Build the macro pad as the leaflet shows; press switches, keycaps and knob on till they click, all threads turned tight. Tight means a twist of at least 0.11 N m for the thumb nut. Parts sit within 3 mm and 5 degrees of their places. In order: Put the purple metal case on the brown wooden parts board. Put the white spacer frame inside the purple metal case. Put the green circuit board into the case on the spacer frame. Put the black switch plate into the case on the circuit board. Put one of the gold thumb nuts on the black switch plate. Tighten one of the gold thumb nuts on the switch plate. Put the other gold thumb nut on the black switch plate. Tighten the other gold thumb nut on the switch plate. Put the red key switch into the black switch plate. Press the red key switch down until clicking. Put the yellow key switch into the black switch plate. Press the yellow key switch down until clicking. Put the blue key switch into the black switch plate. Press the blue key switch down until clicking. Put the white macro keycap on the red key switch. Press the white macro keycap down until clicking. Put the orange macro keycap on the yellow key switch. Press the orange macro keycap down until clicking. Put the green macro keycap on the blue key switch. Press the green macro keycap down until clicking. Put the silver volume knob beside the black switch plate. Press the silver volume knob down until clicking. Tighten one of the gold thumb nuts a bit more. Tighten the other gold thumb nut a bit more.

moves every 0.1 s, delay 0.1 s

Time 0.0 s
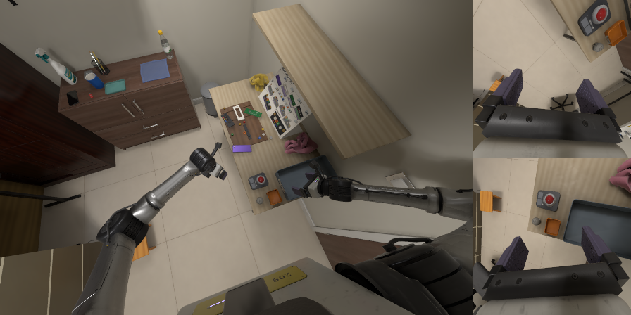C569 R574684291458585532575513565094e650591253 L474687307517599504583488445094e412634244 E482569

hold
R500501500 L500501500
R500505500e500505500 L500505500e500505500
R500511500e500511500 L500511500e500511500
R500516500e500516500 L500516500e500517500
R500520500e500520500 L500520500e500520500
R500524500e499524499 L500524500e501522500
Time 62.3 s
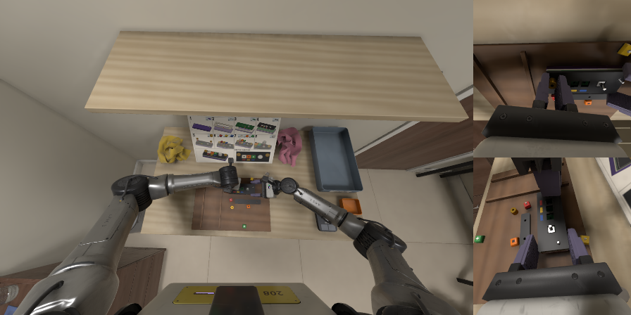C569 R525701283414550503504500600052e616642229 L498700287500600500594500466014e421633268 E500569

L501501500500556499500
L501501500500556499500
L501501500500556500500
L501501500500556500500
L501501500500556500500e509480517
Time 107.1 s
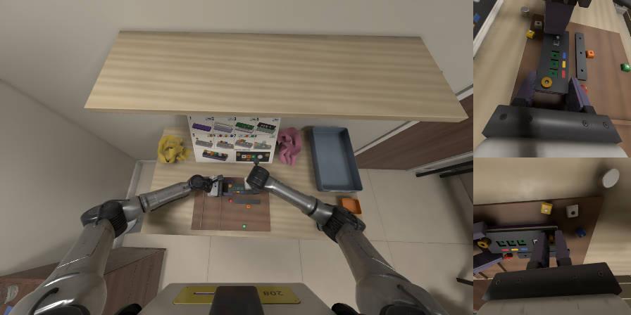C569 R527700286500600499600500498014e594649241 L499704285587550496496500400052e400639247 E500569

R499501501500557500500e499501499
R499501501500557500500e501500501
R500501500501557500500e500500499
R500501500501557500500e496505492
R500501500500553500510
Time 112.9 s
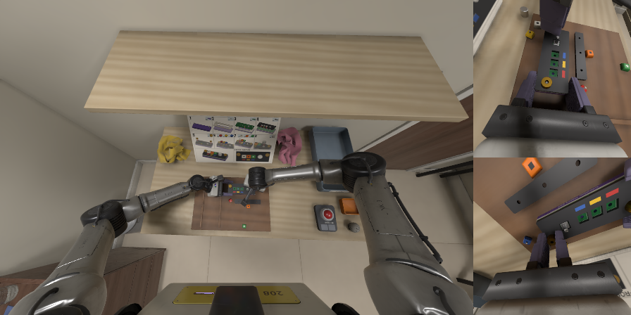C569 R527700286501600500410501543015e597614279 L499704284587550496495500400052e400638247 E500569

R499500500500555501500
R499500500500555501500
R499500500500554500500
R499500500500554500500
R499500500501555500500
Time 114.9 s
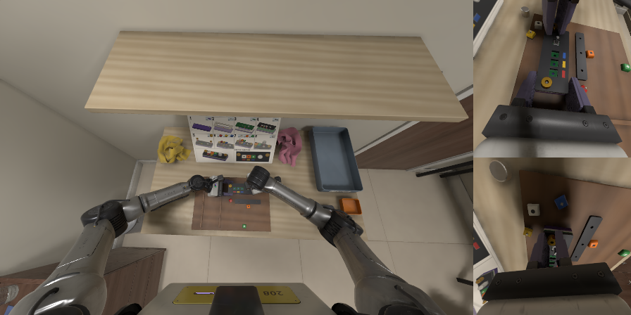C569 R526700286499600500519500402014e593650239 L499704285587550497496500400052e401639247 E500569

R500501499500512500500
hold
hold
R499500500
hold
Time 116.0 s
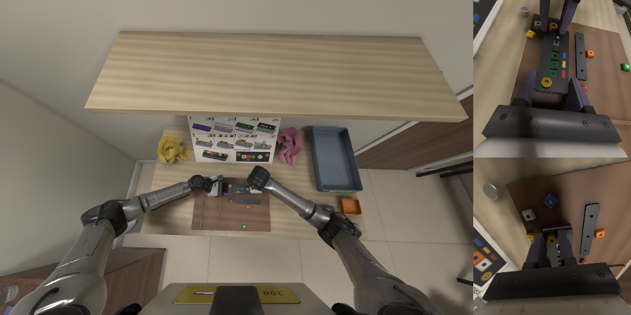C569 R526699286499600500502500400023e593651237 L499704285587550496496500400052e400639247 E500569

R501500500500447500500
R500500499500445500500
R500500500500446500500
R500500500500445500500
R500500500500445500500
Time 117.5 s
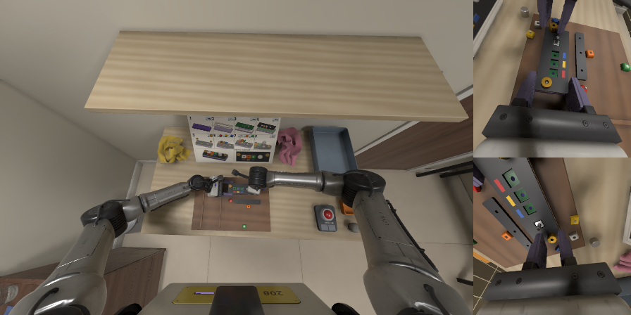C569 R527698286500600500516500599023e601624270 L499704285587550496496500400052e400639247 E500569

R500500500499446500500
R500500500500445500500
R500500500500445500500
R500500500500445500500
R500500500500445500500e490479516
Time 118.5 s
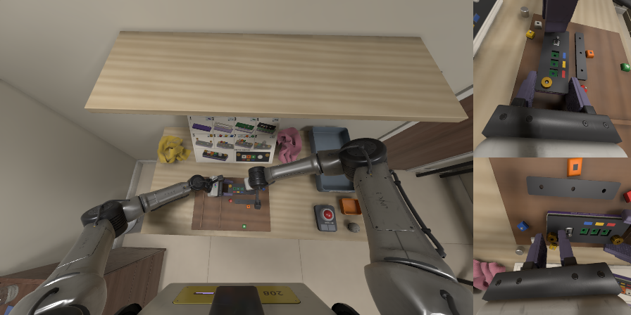C569 R526699286500600500405500470023e593604286 L499704285587550496496500400052e401639247 E500569

R500506500
R500505498
hold
hold
R500500500500500500492
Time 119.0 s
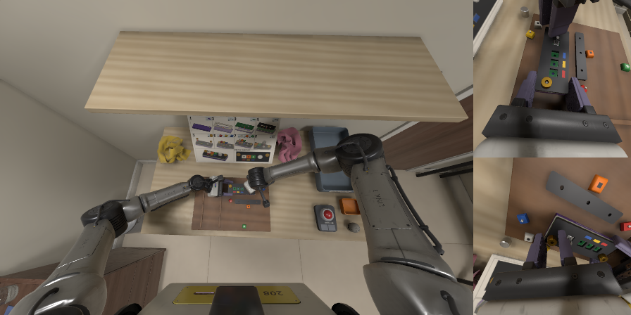C569 R526700286500600500417500444023e590603287 L499704285587550496496500400052e401639247 E500569

hold
hold
hold
R500500500500500500493
hold
hold
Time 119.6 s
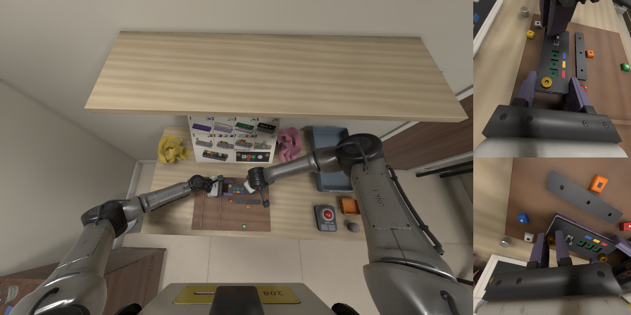C569 R526700286500600500417500444015e590603287 L499704285587550496496500400052e401639247 E500569

hold
R500500500500523500500
R500500500500545500500
R500500500500554500500e512517488
R500500500500555500500
R500500500500555500500
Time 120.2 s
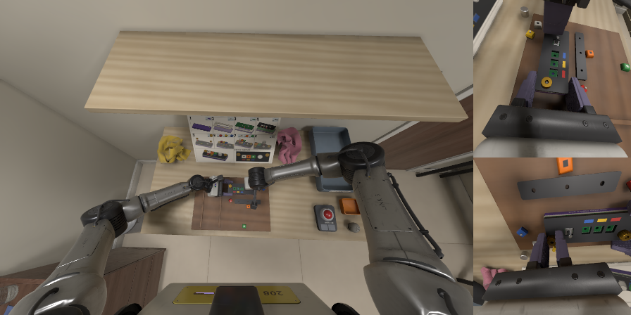C569 R527700286500600500400500504015e594608284 L499704285587550496496500400052e400639247 E500569

R500500500500555500500
R500500500500555500500
R499500500500555500500
R499500500500555500500
R499500500500555500500
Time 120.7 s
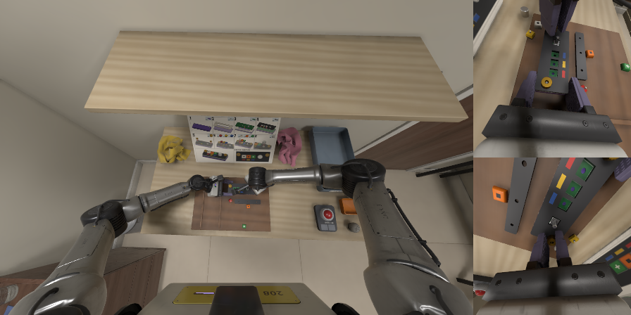C569 R527700286501600500451500587015e599618275 L499704285586550496496500400052e400639247 E500569

R499500500500554501500
R499500500500555501500e504516485
R499500500500555500500
R499500500500554500500
R499500500500554500500
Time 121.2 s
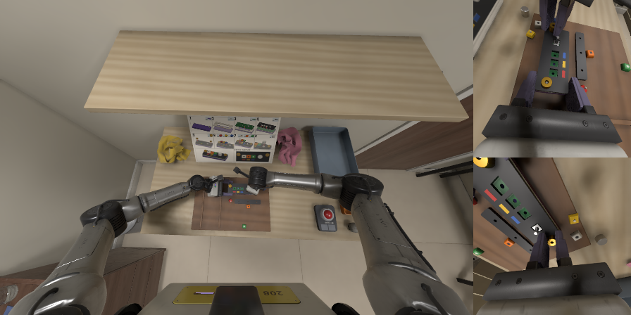C569 R527700286500600499549500587015e601627267 L499703285586550497496500400052e400638247 E500569

R499500500500555500500
R499501501501555500500
R499501501501555500500
R500501501500555500500
R500501500500555500500
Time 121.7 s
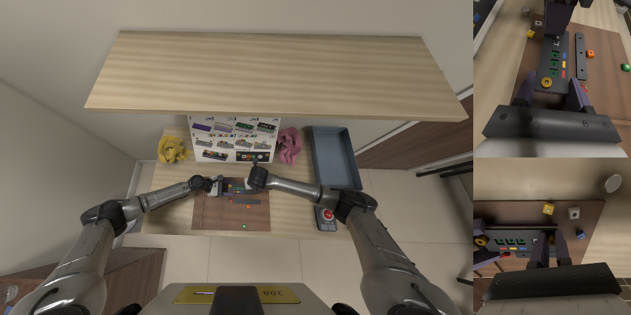C569 R526700286500600500600500504015e601637256 L499704285586550497496500400052e400638247 E500569

R500501500500555500500
R500501500500555500500
R500501500500554500500e491514480
R500501500500554500500
R500501500500555500500
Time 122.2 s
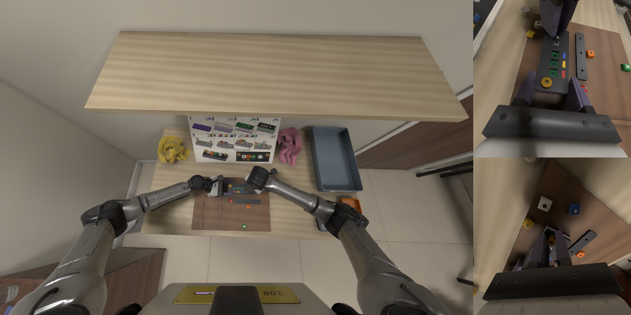C569 R526700286499600500556500417015e597646245 L499704285587550497496500400052e400639247 E500569

R500501500500552500510
R500501500500532500508
R500501500500511500500
hold
hold
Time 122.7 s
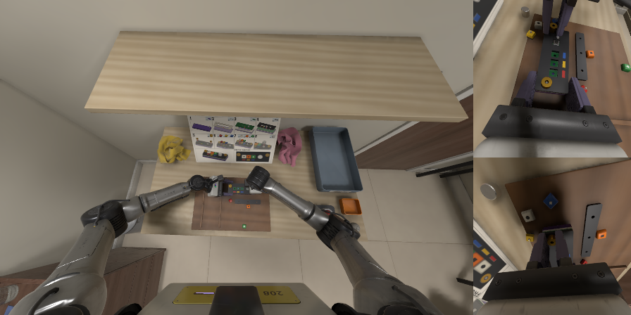C569 R526701286499600500500500400015e591652236 L499704285587550497496500400052e400639247 E500569

hold
hold
R500500499500500500500
hold
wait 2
R500496499
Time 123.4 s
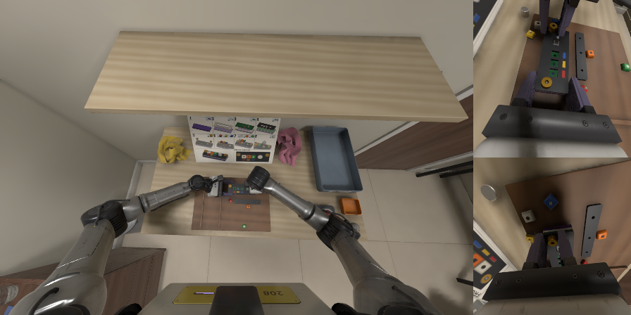C569 R527701286499600500499500400023e591652236 L499704285587550496496500400052e400639247 E500569

R500493499500496500500
R500494500500477500500
R499498500500457500500
R500499500500447500500
R500500500500445500500
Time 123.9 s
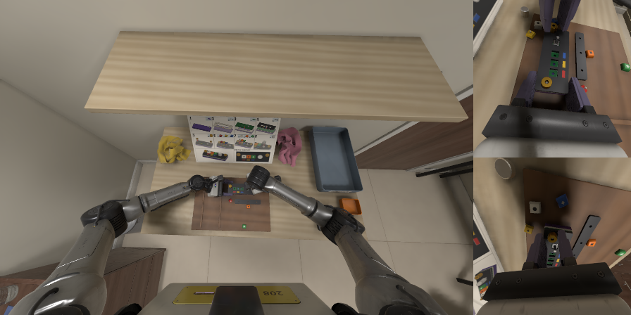C569 R526699286500600500541500409023e594649240 L499704285587550496496500400052e400639247 E500569

R501500500500445500500
R500500500500445500500
R500500499500445500500
R500500499500445500500
R500500500500446500500
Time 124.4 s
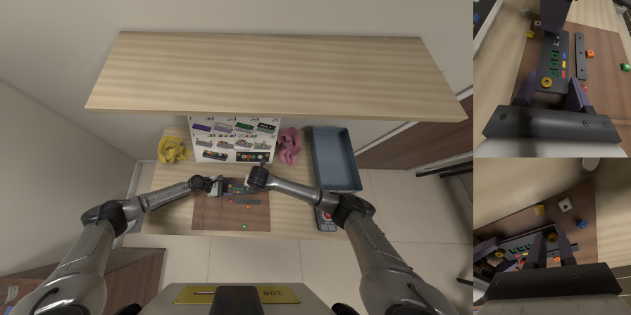C569 R526699286500600500599500488023e600640252 L499704285587550496496500400052e400639247 E500569

R500500500500445500500
R501500500499445500500
R500500500499446500500
R500500500500446500500e500480521
R500500499500445500500
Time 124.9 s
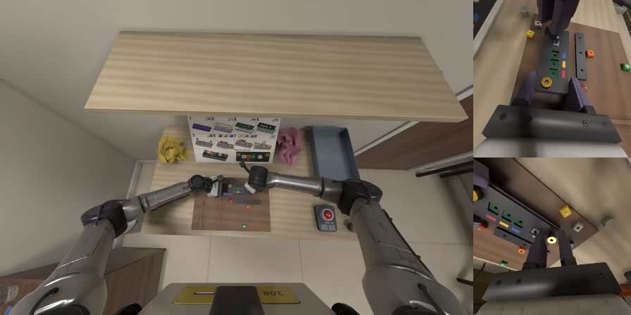C569 R526699286500600500563500578023e602631263 L499704285587550496496500400052e400639247 E500569

R500499500500445500500
R500500499500445500500
R500500500500445500500
R500500500499445500500
R500499500499445500500
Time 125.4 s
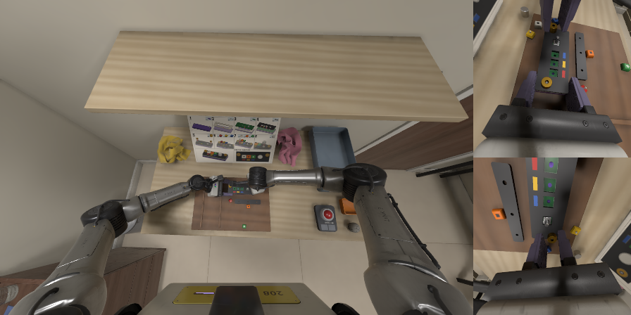C569 R526699286500600500466500594023e601621273 L499704285587550496496500400052e400639247 E500569

R500500500500445500500
R500500500500446500500
R500500500500446500500
R500500500500445500500e489479516
R500500499500445500500
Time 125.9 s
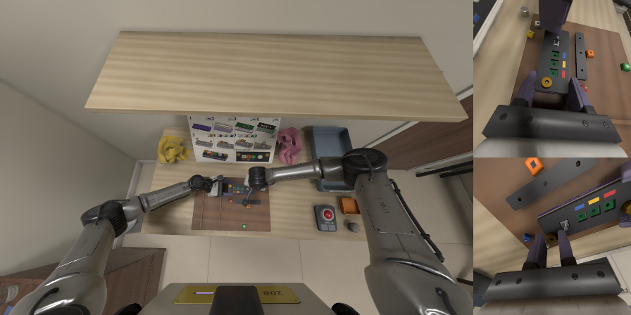C569 R526699286500600501402500521023e597611281 L499704285587550496496500400052e400639247 E500569

R500499500500445500500
R500500499499449500500
R500504500500468499500
R500507500500488499500
R500506499
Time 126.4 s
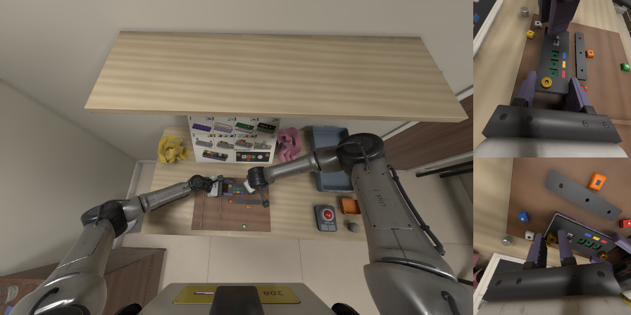C569 R526700286500600501417501444023e591602287 L499704284587550496496500400052e400639247 E500569

hold
hold
R500500500500500500492
hold
hold
hold
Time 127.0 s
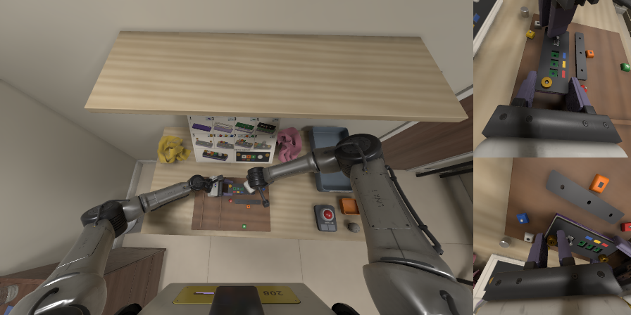C569 R526701286500600500417500444016e590603287 L499704285587550496496500400052e400639247 E500569

R500500499500500500493
hold
hold
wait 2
R500500500500523500500
R500500500500546500500
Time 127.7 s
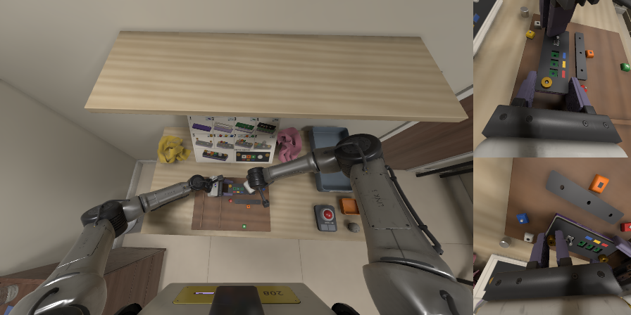C569 R526701286500600500415501447015e590603287 L499704284587550496495500400052e400639247 E500569

R500500500500554500500
R500500500500555500500
R500500500500555500500
R500500500500555500500
R500500500501555500500e508516486
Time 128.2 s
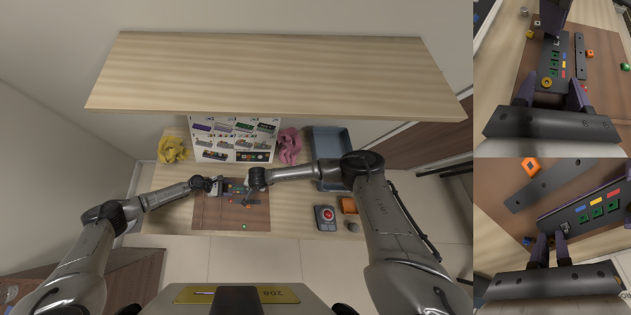C569 R527701286501600500410501543015e596613280 L499704284587550496495500400052e400639247 E500569

R499500500501555500500
R499500500500555500500
R499500500500555501500
R499500500500555501500
R499500500500555500500
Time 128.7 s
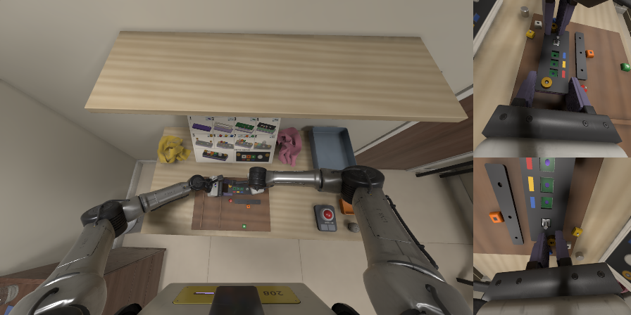C569 R527701286501600500490501599015e600623271 L499704285586550496496500400052e400639247 E500569

R499500500500555500500
R499500500501555500500
R499500500501554500500
R499500501500554500500e500516484
R499500501500555500500
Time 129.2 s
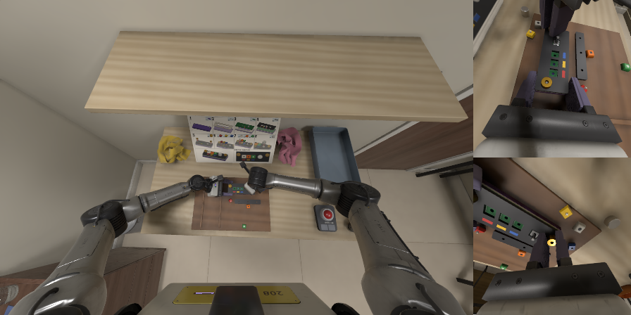C569 R527701286500600499579500561015e601632262 L499704285586550496496500400052e400639247 E500569

R499500501501555500500
R499500500501555500500
R500500501500555500500
R500500501500555500500
R500500501501555500500
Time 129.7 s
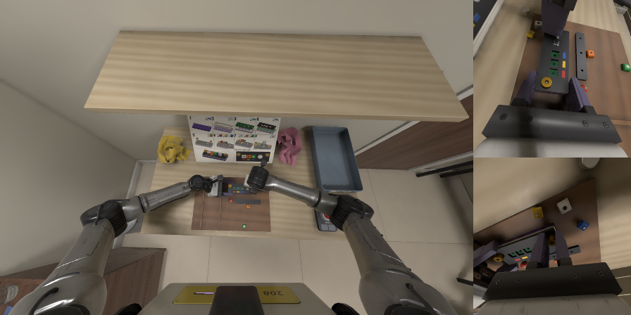C569 R526701286500600499593500464015e599641251 L499703285586550497496500400052e400638248 E500569

R500500500501555500500
R500500500500555500500
R500500500500555500500
R500500500500551500510e487513480
R500500500500532500508
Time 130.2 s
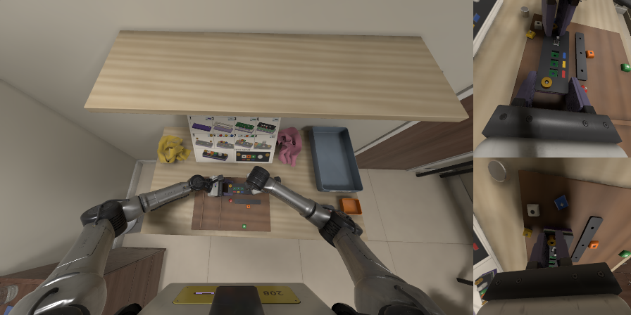C569 R526701286500600500519500402015e593651239 L499703285586550496496500400052e400638248 E500569

R500500501500512500500 L500500500
hold
hold
R500501499
hold
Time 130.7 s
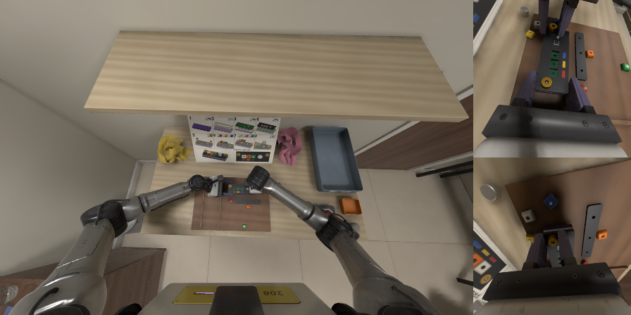C569 R526701286500600500499500400023e591652236 L499704284586550496496500400052e400638248 E500569

hold
hold
R500495500
R500492500500496500500
R500494500500477500500
R500498500500457500500
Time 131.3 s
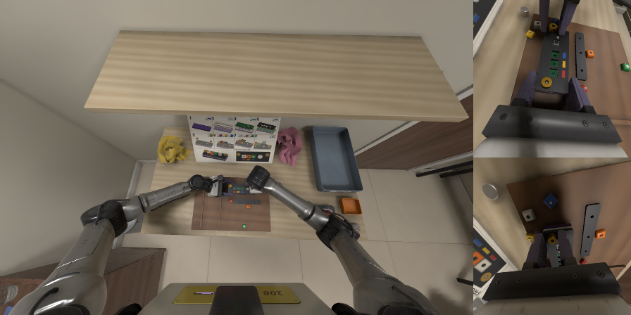C569 R527699286500600500502500400023e591652236 L499704285587550496496500400052e400638248 E500569

R500499500500447500500
R500500500500445500500
R500500500500445500500
R500500500500446500500
R500500500500446500500
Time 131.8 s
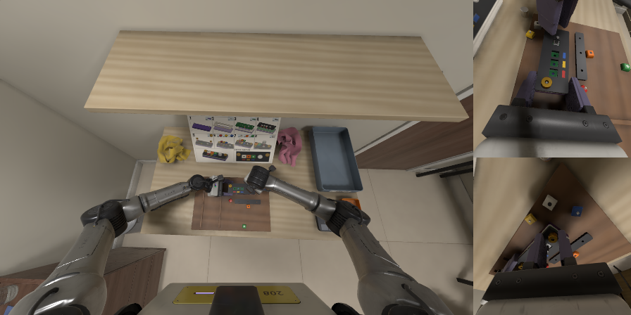C569 R526699286500600500581500441023e598644248 L499704285587550496495500400052e400638248 E500569

R500500499499445500500
R500500499499445500500
R500499500500445500500
R500499500500445501500
R500500500500445500500
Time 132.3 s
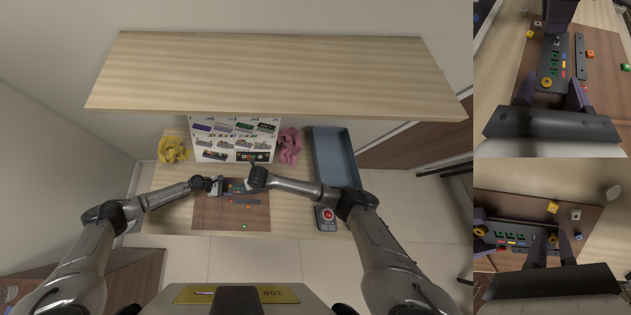C569 R526699286500600500593500538023e601635259 L499704285587550496495500400052e400638248 E500569

R501500500500446500500
R500500500499445500500
R500500500499445500500e498479520
R499500500500445500500
R500500500500446500500
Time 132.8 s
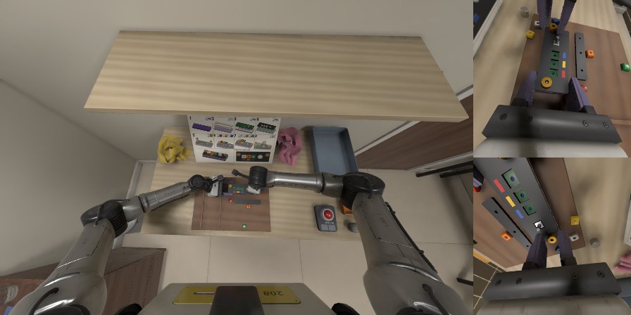C569 R526699286500600500516500599023e601625269 L499704285587550496495500400052e400638248 E500569

R500500499500445500500
R500499500500445500500
R500499500499445500500
R500500500499446500500
R500500500500445500500
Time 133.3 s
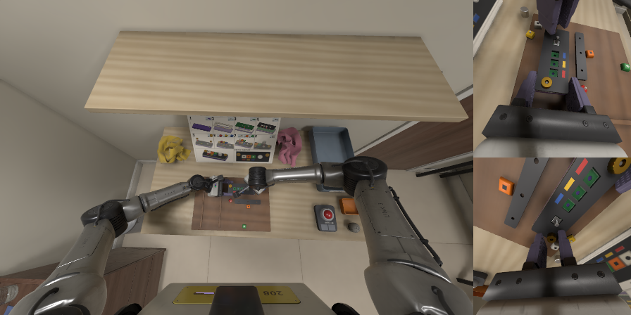C569 R526699286500600500425500566023e599616277 L499704285587550496495500400052e401639247 E500569

R500500500500445500500
R500500499500445500500e487479516
R500500500500445500500
R500500500500449500500
R500504500500468500500
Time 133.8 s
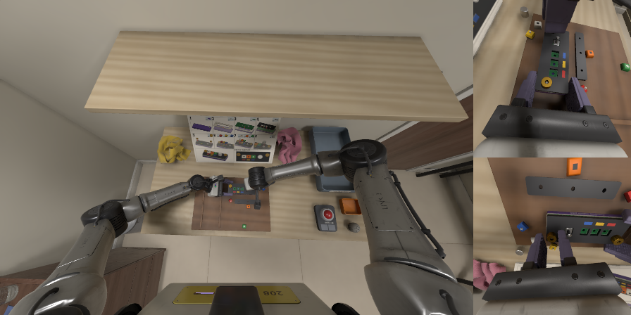C569 R526699286500600501405500470023e593605285 L499704285587550496495500400052e401639247 E500569

R500507500500488500500
R500506499
hold
hold
R500500500500500500477
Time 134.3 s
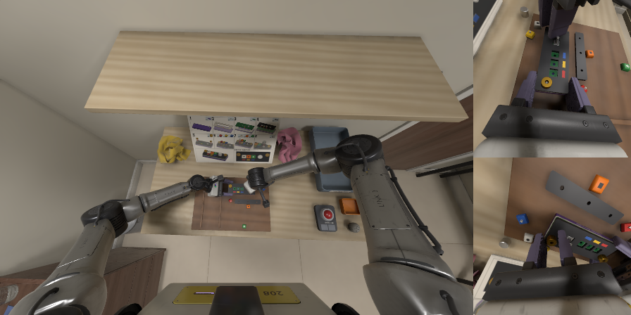C569 R526701286500600501417500444023e590604287 L499704285587550496495500400052e401639247 E500569

hold
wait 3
R500500500
hold
hold
R500500500500523500500
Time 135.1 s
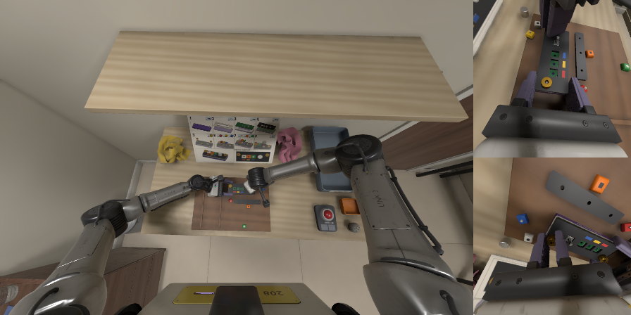C569 R526701286500600501417500444015e590604287 L499704285587550496495500400052e401639247 E500569

R500500500500545500500
R500500500500554500500
R500500500500554500500
R500500500500554500500
R499500500500554500500
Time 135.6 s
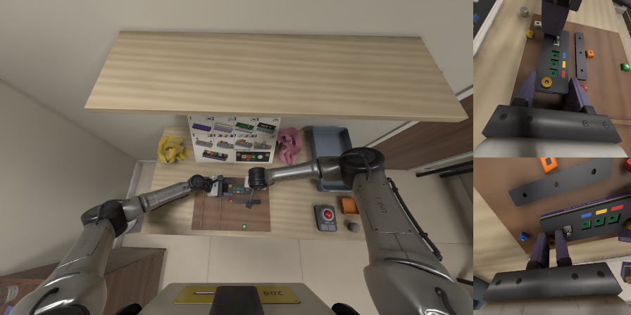C569 R527701286501600500403501523015e596611281 L499704285587550496495500400052e400639248 E500569

R499500500500554501500
R499500500500555501500e507516486
R499500500500554500500
R499500500500554500500
R499500500500554500500
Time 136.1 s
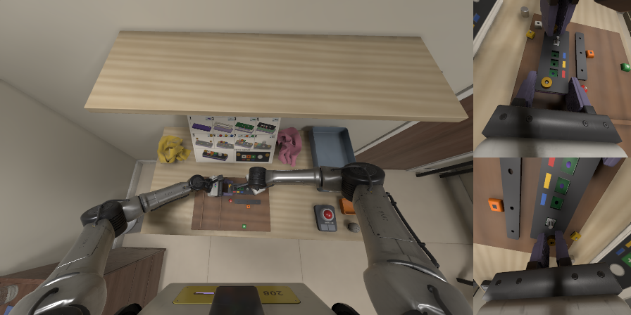C569 R527701286501600500467501595014e600621273 L499704285586550496496500400052e400638247 E500569

R499501500500554500500
R499501500500554500500
R499501500501554500500
R499501500501555500500
R499501500500554501500
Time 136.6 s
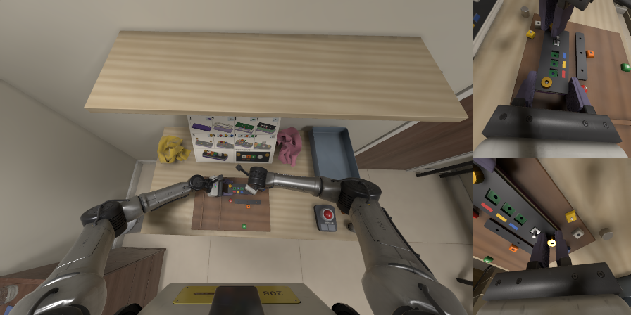C569 R527701286501600500562500578014e601630264 L499704285586550496496500400052e400638247 E500569

R499501500500554501500
R500501500500555500500
R500501500500554500500
R500501500500555500500e495515481
R500501500500555500500
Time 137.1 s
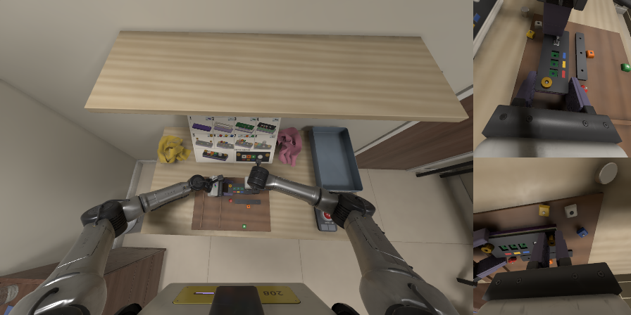C569 R527701286500600499599500489014e600640253 L499704285587550496496500400052e400639247 E500569

R500501500500551500500
R500501500500533500500
hold
hold
hold
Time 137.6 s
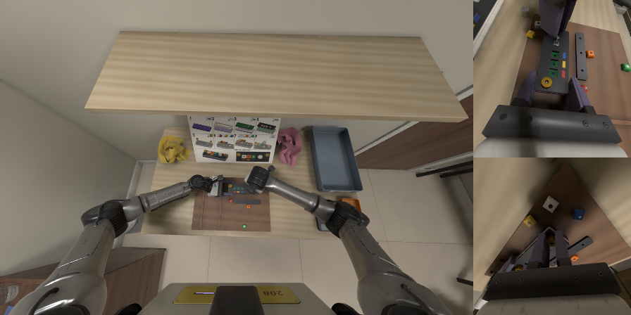C569 R527701286499600500577500436014e597646246 L499704285587550496496500400052e401639247 E500569

R500501500500516500500
R500501500500532500500
R499501500500539500500
R499501500500540500500
R499501500500540500500
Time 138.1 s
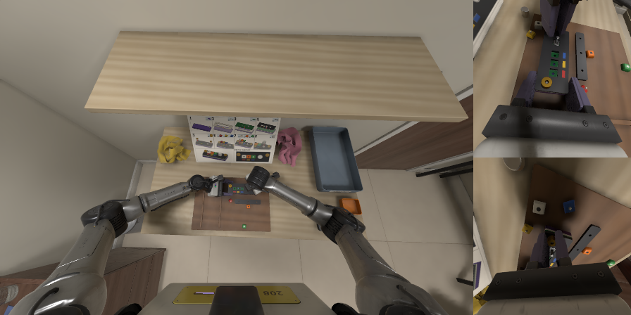C569 R527701286499600500542500409014e595649241 L499704285587550496496500400052e401639247 E500569

R499501500500537500500
R500501500500524500500
hold
hold
hold
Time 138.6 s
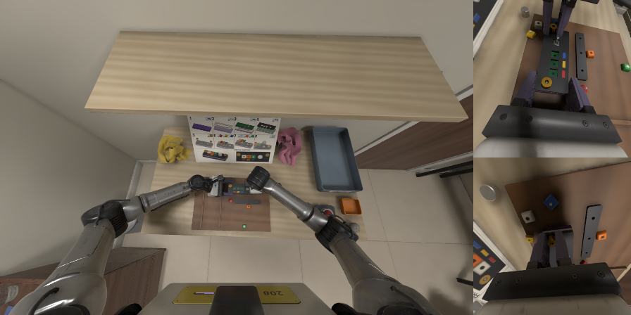C569 R527701286500600500500500400014e590653234 L499704285587550496496500400052e401639247 E500569

R499501500500500500510
R499501500500500500509
hold
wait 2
R500499499
R500497499
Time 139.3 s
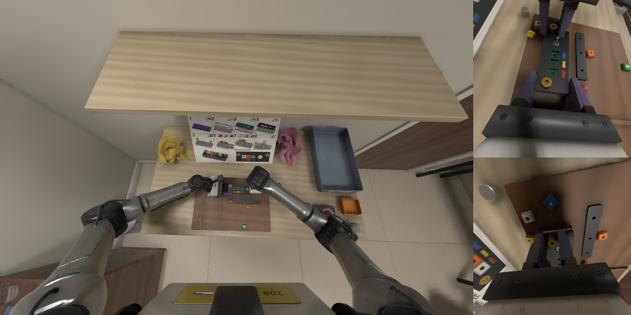C569 R526701286500600500500500400023e590653234 L499704285587550496496500400052e401639247 E500569

R500493499
R500493500500488500500
R500496500501467500500
R501499500501453500500
R500500500500448500500
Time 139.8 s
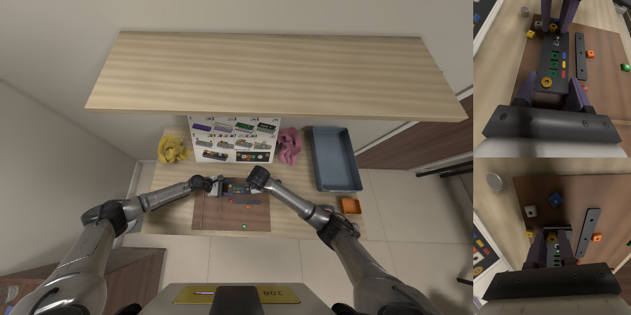C569 R526699286500600500522501402023e593651238 L499704285587550496496500400052e401639247 E500569

R500500500499448500500
R500500500500447500500
R501500500500447500500
R500500499500448500500
R500500500500448500500
